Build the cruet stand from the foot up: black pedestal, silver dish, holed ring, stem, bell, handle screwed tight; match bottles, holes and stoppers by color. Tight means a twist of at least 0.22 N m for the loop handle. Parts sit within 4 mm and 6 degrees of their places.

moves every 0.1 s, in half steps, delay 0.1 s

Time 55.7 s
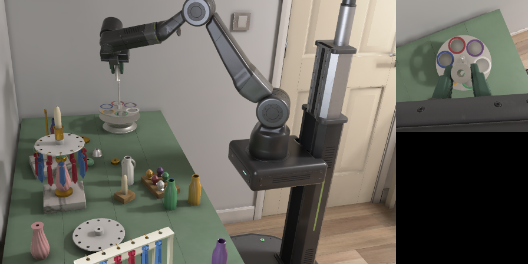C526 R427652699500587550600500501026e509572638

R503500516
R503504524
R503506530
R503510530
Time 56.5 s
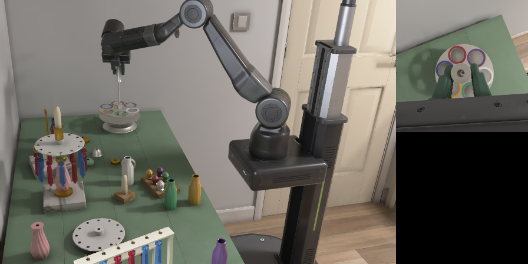C526 R427657707500587550600500501026e506575643

R504508499
R504506499
hold
hold
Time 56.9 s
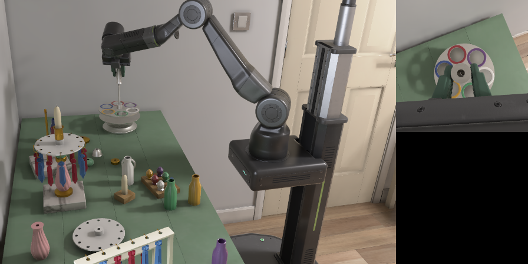C526 R427659708500587550600500501026e506576643

hold
R504510499
R504524499
R502546499
R501562498
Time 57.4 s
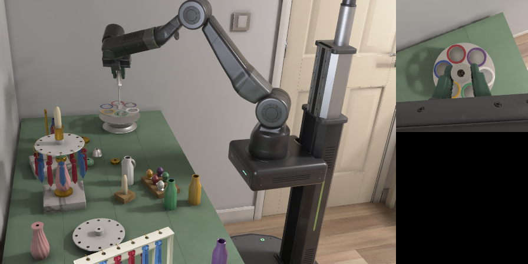C526 R427663708500587550600500501026e504577644

R503574497
R501574498
R502562499
R502544499
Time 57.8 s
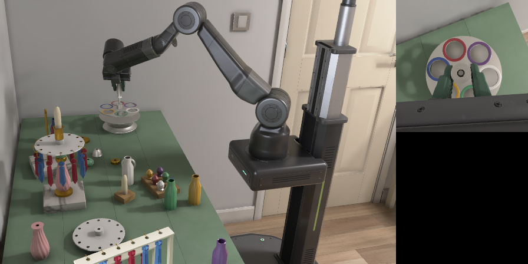C526 R427679707500587550600500501026e499583645

R504524499
R503508497
hold
R502500499
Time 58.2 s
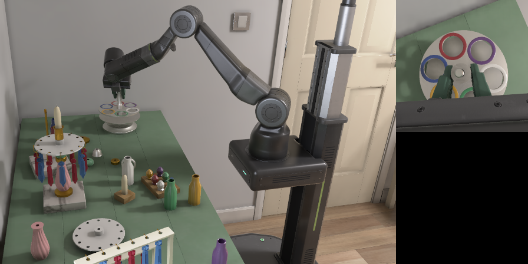C526 R427683707499587550600500501026e498585645

R502500499
hold
R502500499500500500520
hold
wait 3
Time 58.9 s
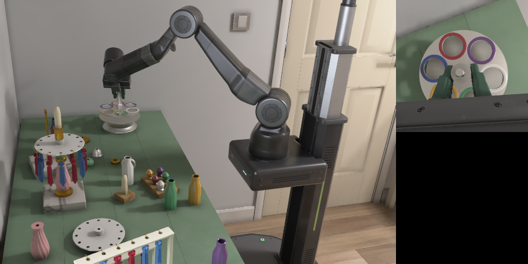C526 R427684707500587550600500501041e498585645

hold
R504498499
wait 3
R501490496
R502482493
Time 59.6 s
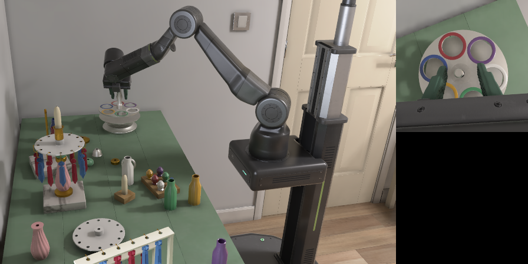C526 R427684707500587550600500501046e498585645

R503470489
R502462485
R499460469498500501500
R497470453496500501500
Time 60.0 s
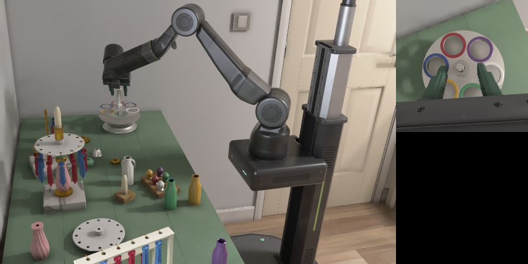C526 R427677705500587550600500501046e501581643

R491488434494500500500
R488508418491500498510
R483530401487500500500
R482544391485500500500
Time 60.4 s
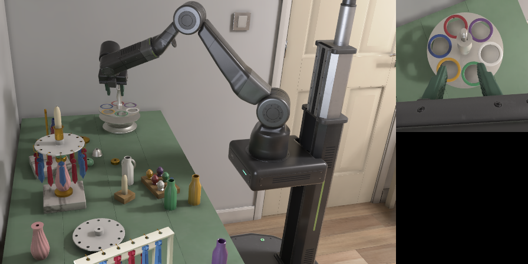C526 R424677689500589545600500501046e500580635

R481550387485500500500
R481548385487500500500
R481548385487500500500
R481550387485500500500
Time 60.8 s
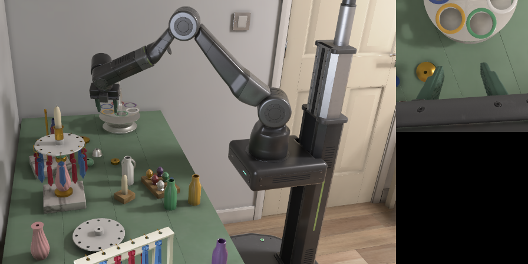C526 R420688665500593536600499501056e495585625

R483550401486500502500
R486550417490500501500
R490544438492500500500
R493536456494500500500
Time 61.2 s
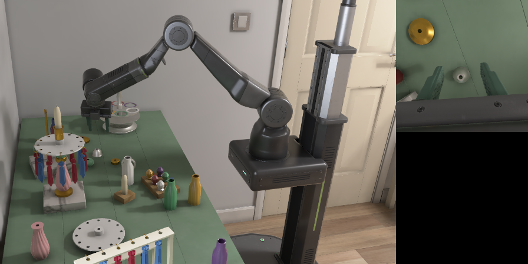C526 R416699645500596528600500501056e491591617

R498526478
R500516492
R502506499
hold
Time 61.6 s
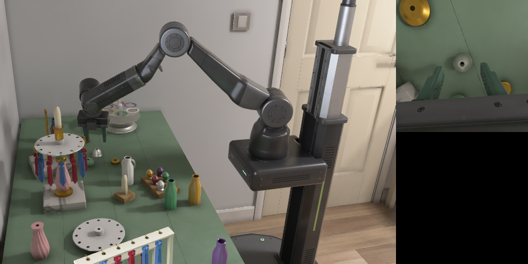C526 R415704640500597526600500501056e489594616

hold
hold
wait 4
R501508502
R501518504
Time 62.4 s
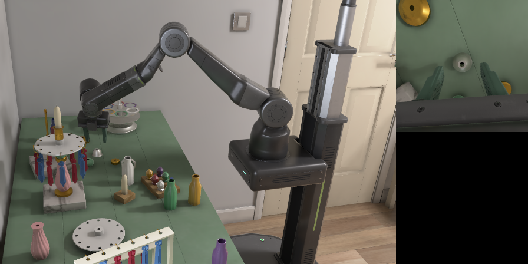C526 R415705641500597526600500501056e489594616

R502532506
R503540503
R502544501
R502540501
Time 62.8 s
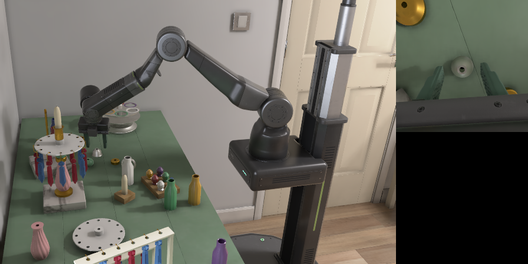C526 R415713642500597526600499501056e486599616

R502526501
R502514499
hold
hold
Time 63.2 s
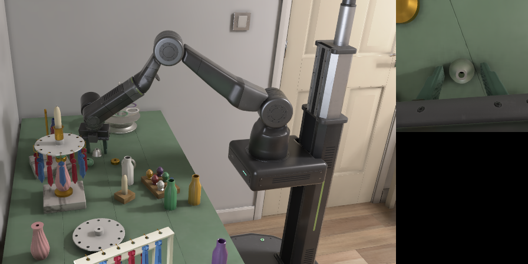C526 R415718642500597526600499501056e485601616

R502498499
hold
R502498499500500500460
R502498499500500500460
R502498499501500502460
R502498499501500502460
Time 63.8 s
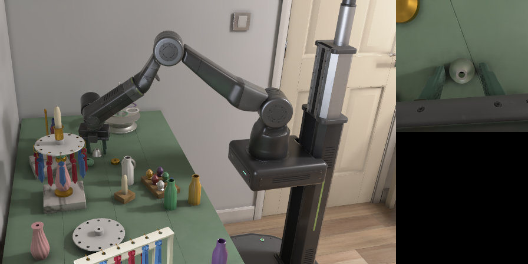C526 R415718642500597526600500501033e485601616

hold
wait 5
R502492499
R502482501
R503468512
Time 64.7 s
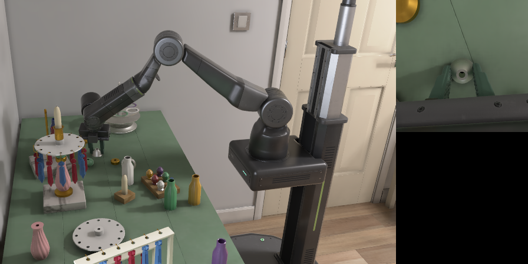C526 R415717642500597526600500501032e486600616

R507454523
R509438539
R510424555
R513416571
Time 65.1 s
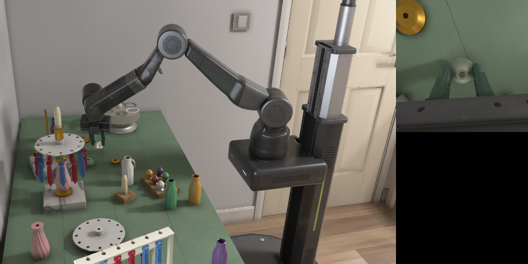C526 R416706648499597526600500501032e490592621

R515412581
R517410587
R517410587
R517412587
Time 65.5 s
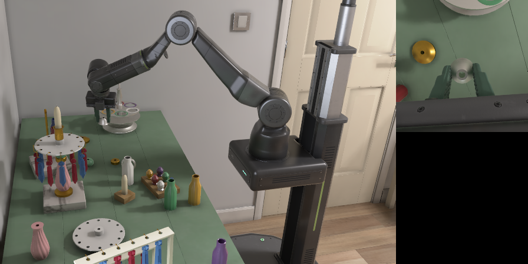C526 R419687666499597526600500501032e497583631

R517412587
R517412587
R516414583
R515428573
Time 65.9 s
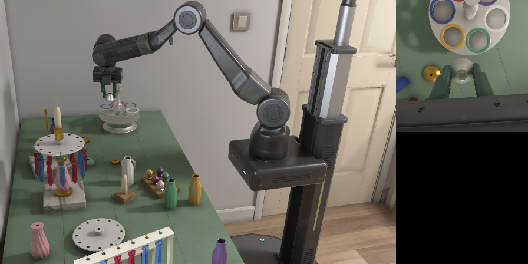C526 R423669685499597526600500501032e503577639

R514444561
R511464545
R507478529500500500500
R505494515
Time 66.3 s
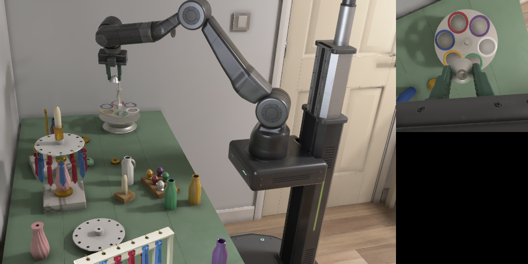C526 R425658697500597526600500501032e505577644

R503502503
hold
hold
hold
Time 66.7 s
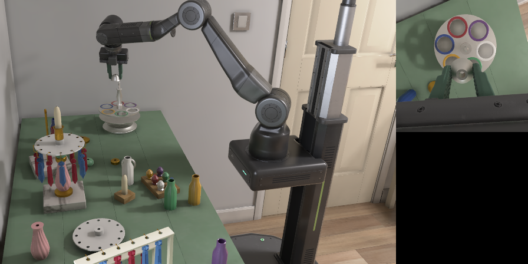C526 R425659699500597526600500501032e505577645

R502498499
hold
R503498503
R505498509
R508502519
R510506528
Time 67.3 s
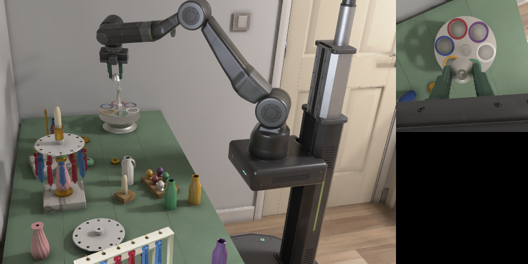C526 R425659701500597526600500501032e505577646

R511510532
R510510528
R508512519
R504512507
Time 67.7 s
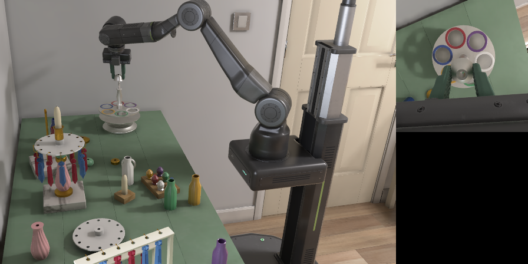C526 R427662707500597526600500501032e505579649

R504512501
R504510499
R502506499
R502504499
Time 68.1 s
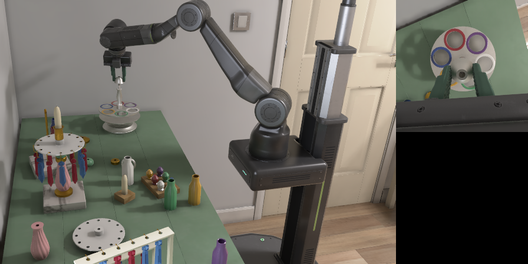C526 R427664707500597526600500501032e504580649

hold
hold
hold
R502508499
R502518499
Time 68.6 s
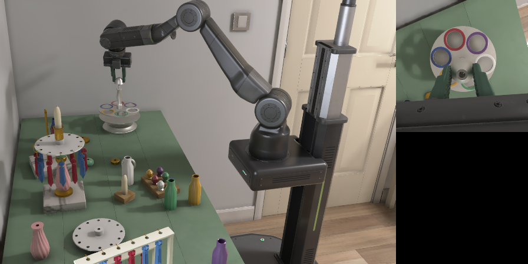C526 R427666707500597526600500501032e504580649

R502526499
R502528499
R502530499
R502532499
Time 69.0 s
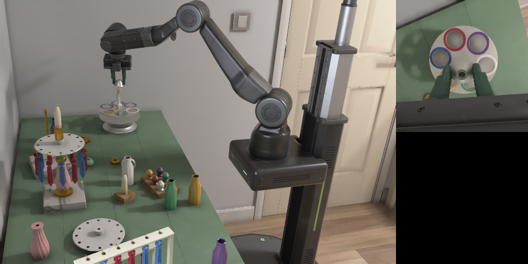C526 R427667707499596526600501501032e503581650

hold
hold
R502522499
R502512499
R502502501
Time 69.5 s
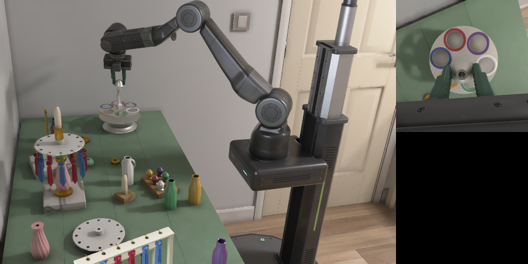C526 R427667707499596526600500501032e503581649

R502494501
R502484501
hold
hold
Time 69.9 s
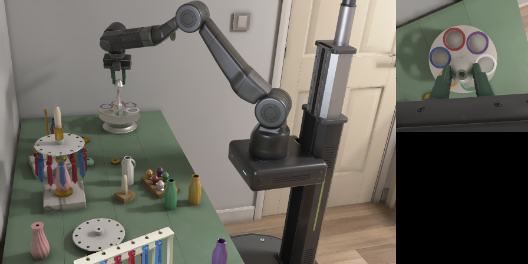C526 R427667707500597525600500501032e503580650

hold
R502500499
R502504499
R502508501
R502510501
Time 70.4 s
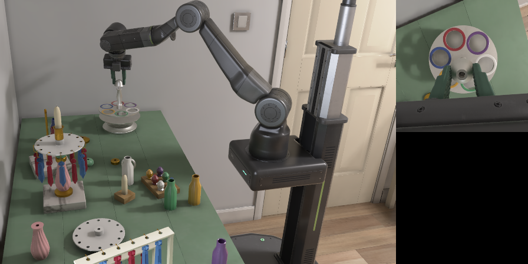C526 R427667707500597526600500501032e503580650

R502512501
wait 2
R502506499
R502502499
hold
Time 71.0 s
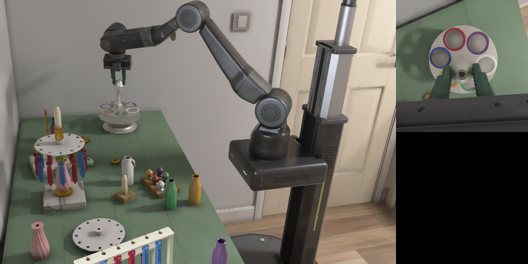C526 R427667707500597526600500501032e503581650

R504500499
hold
R504502499
hold
R504504499
R504506499
hold
R504508499
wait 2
R504498499
R504492499
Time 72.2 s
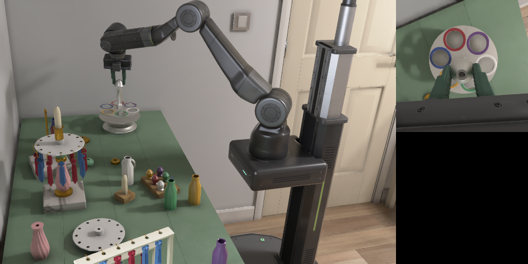C526 R427667707499597526600500501032e503580650

R503490497
R503492497
hold
hold
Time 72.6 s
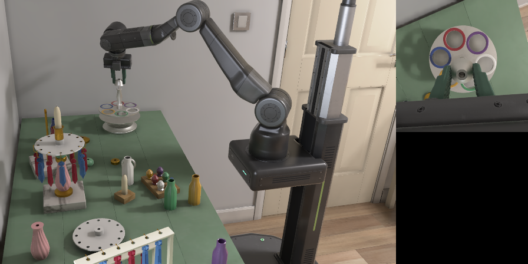C526 R427667707500597526600500501032e504580649

hold
hold
hold
R503498497
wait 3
R502498499
hold
R502500499
R502502499
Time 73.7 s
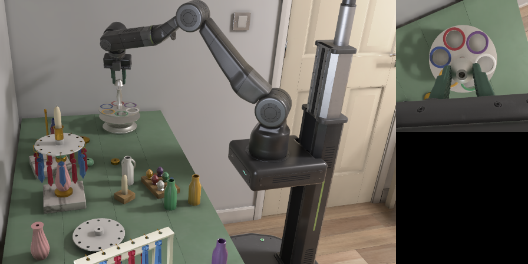C526 R427667707500597526600500501032e504580649

R502504499
R504506499
R504504499
hold
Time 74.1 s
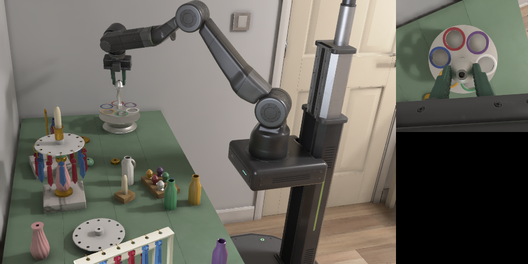C526 R427668707500597526600500501032e503580649

hold
R501504498
R501510498
R502514499
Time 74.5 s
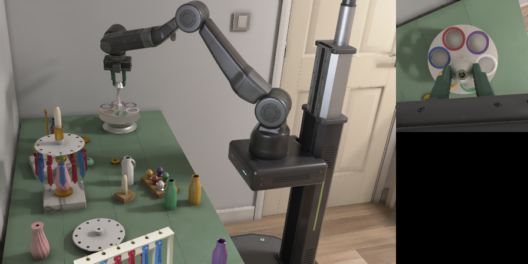C526 R427670707500597526600500501032e503581650

R502512499
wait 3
R504500499500500500524
hold
hold
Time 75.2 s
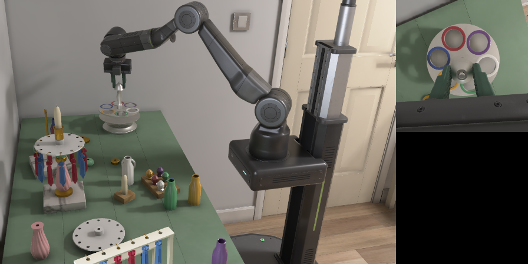C526 R427672707500597526600500501032e502581650

hold
hold
hold
hold
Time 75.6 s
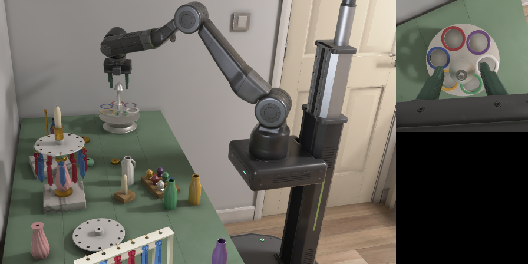C526 R427672707500597526600500501056e502582650

hold
R501490498
R502482493500502500500
R506478477498508501500
R511480459498516501500
R518488434496526501500
